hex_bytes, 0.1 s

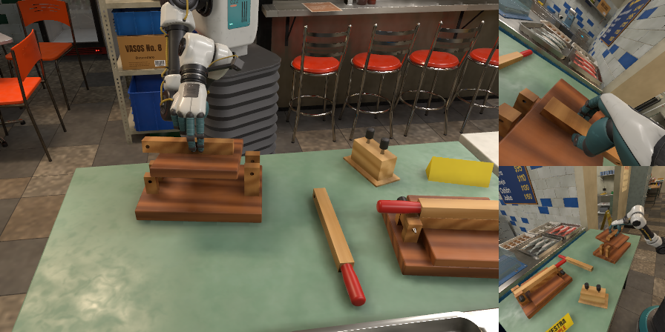R -118 484 796, -1 98 -18, -3 -18 -98, 24, tips 16 28 124, 24 67 125, 6 67 125, -10 42 56, -22 42 51. Base. Camera 1479, 0 57 82, 100 0 0

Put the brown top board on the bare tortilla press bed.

8057E587E800800800E6E7E88017F78008008008008008007F58147FD800800800800800800
